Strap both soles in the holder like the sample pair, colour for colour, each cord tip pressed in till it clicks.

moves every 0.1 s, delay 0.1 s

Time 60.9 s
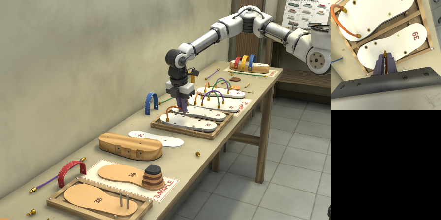C521 R516645616510599512577500436010e583556646

R490498527475500521500
R491501525476500520500
R492504522478500518500
R494506517483501515500
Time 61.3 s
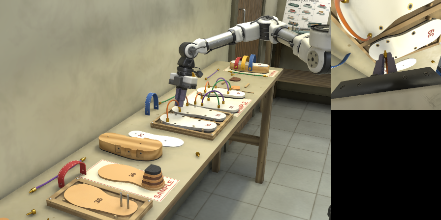C521 R512644627481595476577499436010e607568663

R496507513487501512500
R498507507491500508500
R499506504494500505500
R499504501
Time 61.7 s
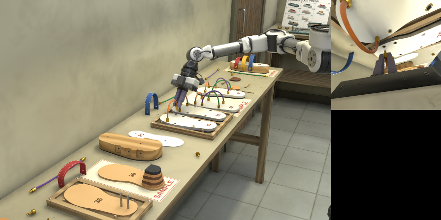C521 R510647631466585459577500436010e619583667

R500502500
hold
hold
hold
R500505499
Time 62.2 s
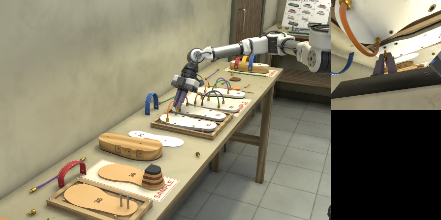C521 R510648631465584458577500436010e620585667

R500509499
R499509499
R498507499
R499505499
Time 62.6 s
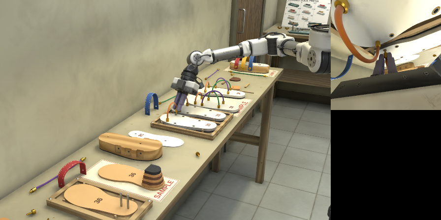C521 R510651631465584458577500436010e619586667

R499504499
hold
hold
hold
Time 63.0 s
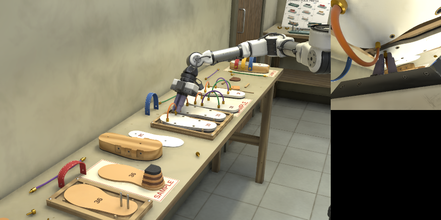C521 R510652631465584458577500436011e619587667

R500504500
R500506500
R500508500
R500509500
R500510500500500499500
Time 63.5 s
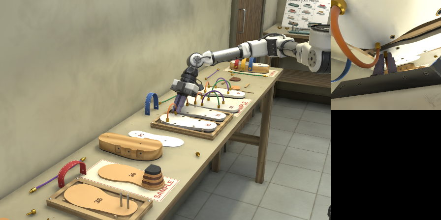C521 R510653631465584458577500436011e619588667

R500510500
hold
R501507501
hold
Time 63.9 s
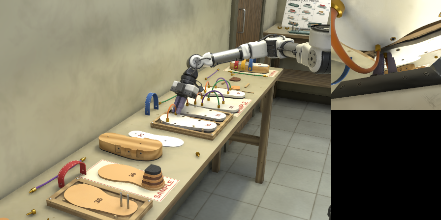C521 R510654631465583458577500436011e619589667

hold
R501503501
R501501501501500499513
hold
hold
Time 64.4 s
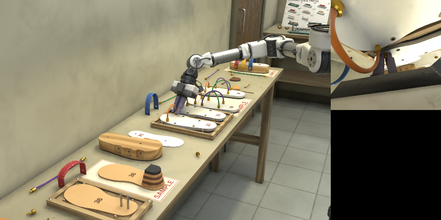C521 R510654631465584458577500436011e619588667

hold
hold
R500499500
hold
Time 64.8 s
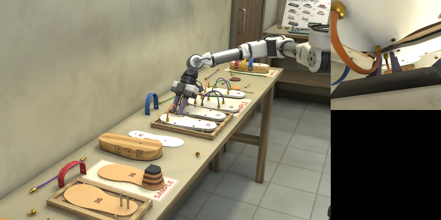C521 R510654631465584458577500436024e619588667

R501497501
R502494503
R505489505
R507484507
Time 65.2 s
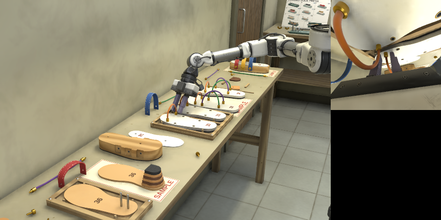C521 R511652632465584458577500436024e619587667

R509479510e510494502
R510475512500500500512
R511472513
R510468512
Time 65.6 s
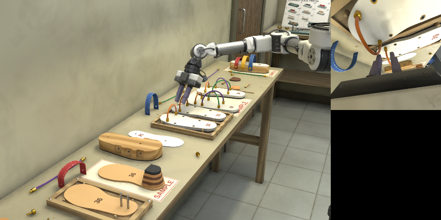C521 R515643636465584458577500436024e624584668

R509466510
R508468508
R505475506
R503483504
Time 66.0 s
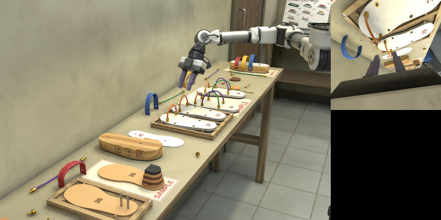C521 R518628641465584458577500436036e629576669

R501492501
R500498500
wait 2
B500499500
B502495500
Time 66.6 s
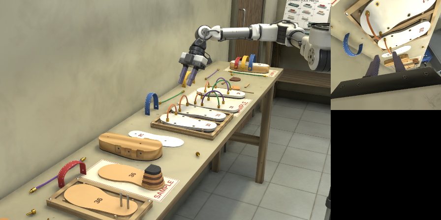C521 R519625641465584458577500436036e629574669

B504489500
B505482500
B507477500
B509473500
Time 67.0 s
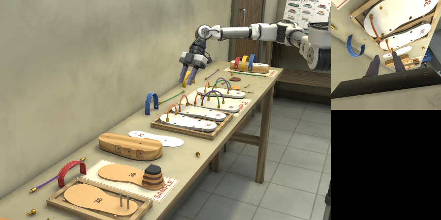C521 R519625646465584458577500436036e630574674

B510468501
B511465501
B512462500
B513460500
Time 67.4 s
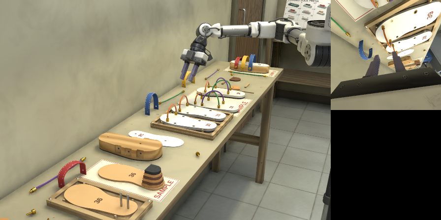C521 R521625659465584458577500436036e632574687

B513458500
B513458500
B513459501
B512461501
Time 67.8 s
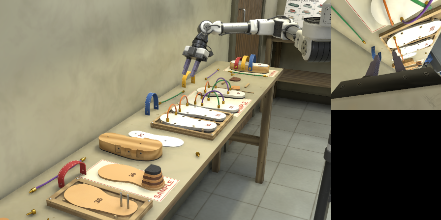C521 R524625676465584458577500436036e635574706

B512463500
B511465500
B510469500
R500500500 B508473500
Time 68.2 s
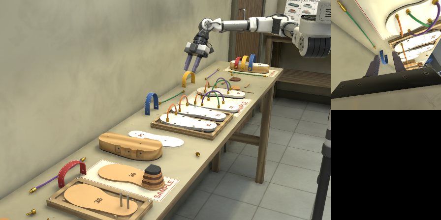C521 R527625695465584458577500436036e638574723

B507478500
B505484501
B503490500
hold
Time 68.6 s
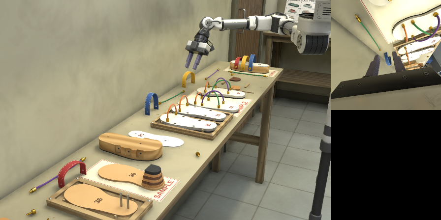C521 R528625705465584458577500436036e639574733

hold
hold
hold
hold
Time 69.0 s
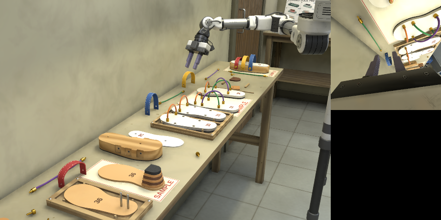C521 R529625706465584458577500436036e639574734

R500500501502500498500
R499500501505499496500
R497500502509499493500
R497500504513499489500
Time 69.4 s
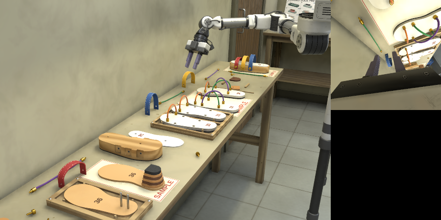C521 R528625707468586461577500436036e638572734

R496500505517498486500
R496500505521497483500
R497501506524497482500
R499501505525497481500
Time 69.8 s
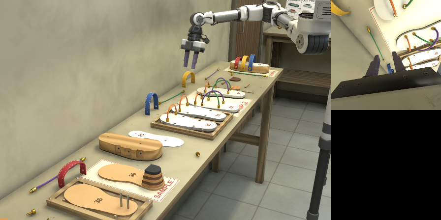C521 R527625709488598483579499439036e624558729

R502501504525497481500
R503502503525497482500
R502505503525497483500
R500510503525497483500
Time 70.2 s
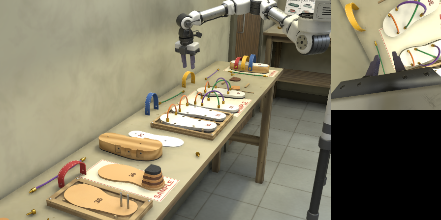C521 R527626711512598516582499442036e605548717

R498518504524497484500
R495524506523498485500
R492531508521498486500
R490536509518498488500
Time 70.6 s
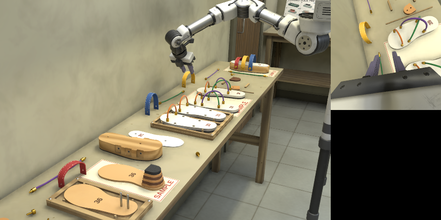C521 R527633713535577554584500446036e586551704

R490538511515498491500
R491537513511498493500
R494531513507499496500
R496524512503499498500
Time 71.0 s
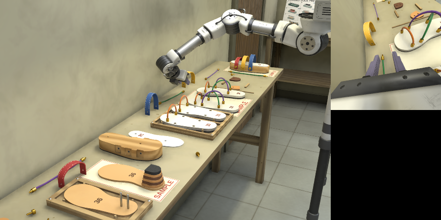C521 R522648718543556571586500448036e573568693

R497515509
R498509506
R499504503
R500502501
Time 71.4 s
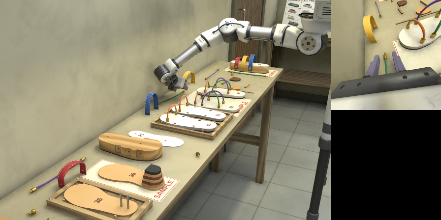C521 R521655722544553573586500449036e571575691

hold
hold
R500501500500500500488
R500502501500501500500
R500504502
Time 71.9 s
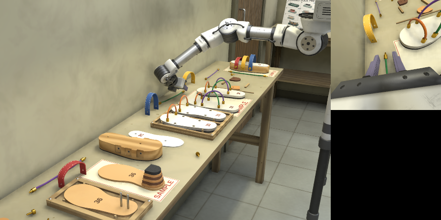C521 R521656722543553573586500449036e571576691

R500505502500501500500
R500505503
R500505503501501500500
R500505502
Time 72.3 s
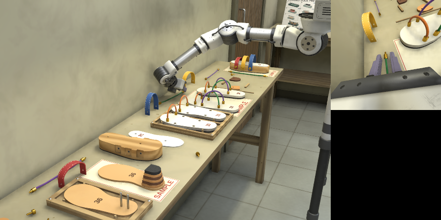C521 R521658723544553572585500448024e571578690

R500504502
R500504502
R501504502
R501504502
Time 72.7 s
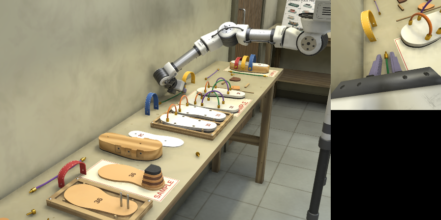C521 R521659724545552572585500447024e571580690

R501504502
R500504502
R500500500
hold
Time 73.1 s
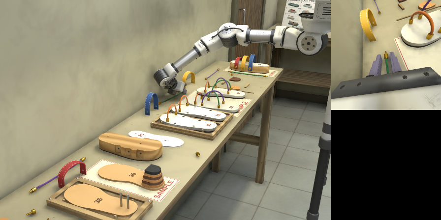C521 R521660724545552572585500447024e571581689

hold
hold
hold
hold
R499501500499501501476
